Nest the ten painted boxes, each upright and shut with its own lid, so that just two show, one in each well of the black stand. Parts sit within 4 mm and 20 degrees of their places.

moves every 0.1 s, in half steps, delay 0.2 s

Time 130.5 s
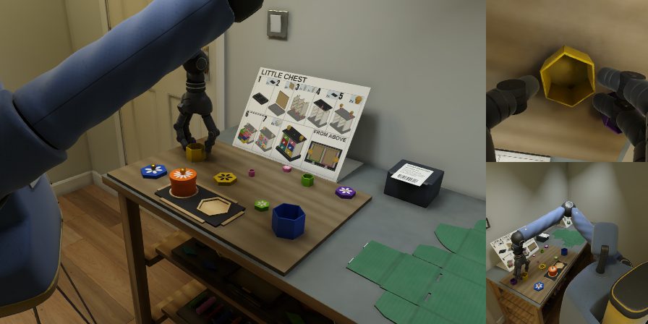C525 R466618538500600500416500554057t500460676i515539678m485539678e495499438

Ri500497500m500498500
Rt500502500
Rt500505499i500495499m500496499
Rt500506499
R497496500t500506499i500494499m500496499
R497492500
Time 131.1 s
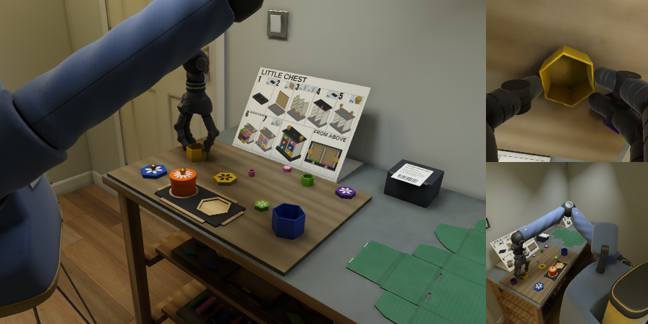C525 R466618538500600500416500554049t500463677i515536678m485535678e495499438

R500486497t500503499i500495499m500499500
R505482493i500496499m500500501
R512480480500502500500t500502500m500501501e507488474
R522480464500504500500t500501500i500497500e513486459
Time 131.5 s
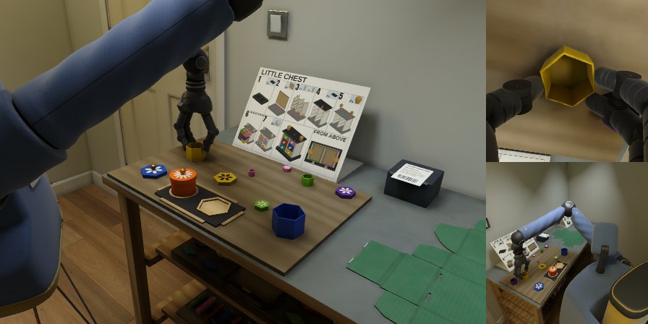C525 R466617538500600500416500554047t500465676i515536678m485532677e495498437

R534478446500506500500m500501500e521488441
R544480433500508500500m500501500e528492427
R552480424500510500500t500501500e529492419
R555480419498512501500i500497499m500501500e529494412
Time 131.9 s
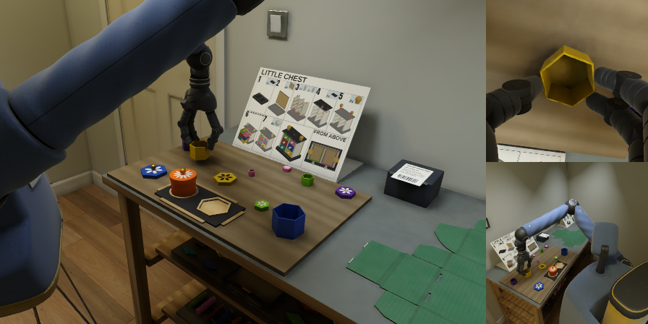C525 R471613531500600500418500557048t500464677i515537678m485532678e497495428

R555478416498512501500e524494410
R555480416499512498500e522496410
R555482416499512498500e519496409
R556484417497512500500e514498410
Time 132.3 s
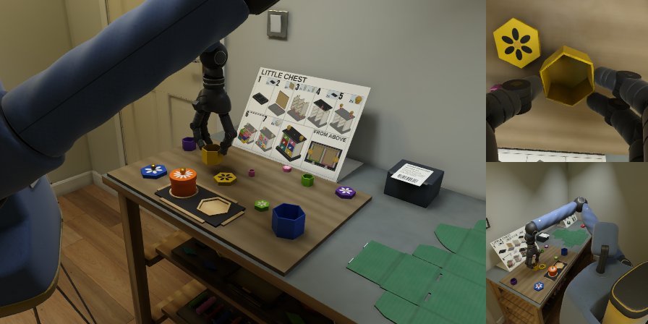C525 R483609514500600501422499563049t500463677i515536678m485533678e503493409

R558482416497512500500e511500413
R555484416497510500500t500502500e507500411
R555484416499510498500e492480411
R556484417499512498500e478468417
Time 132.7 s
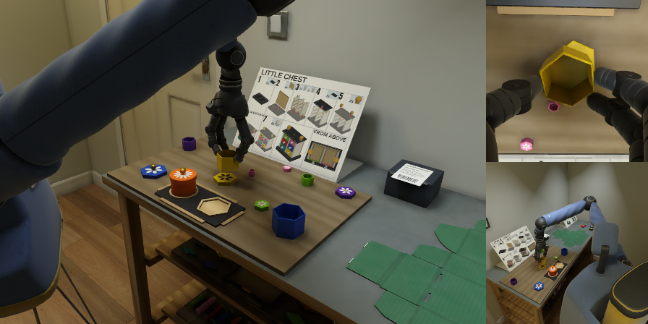C525 R495606495500600500428500570049t500463677i515536678m485534678e506493389

R556482417499512498500t500502499e484478417
R555484416498510501500e494498417
R558486416498510501500e497506417
R560486415499512498500e494508420
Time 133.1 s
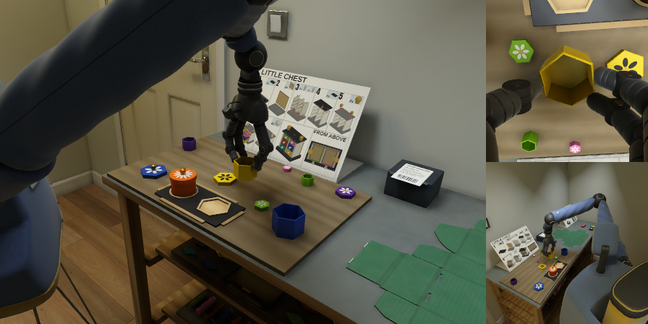C525 R507603477500600501434500575049t500463677i515536678m485534678e503488370

R555486416499512498500t500503500i500496500m500499500e492510424
R552488418499512498500t500504499m500498499e491510430
R548490427499510498500i500495499e492510440
R542492437499508498500i500496499m500499500e493510451
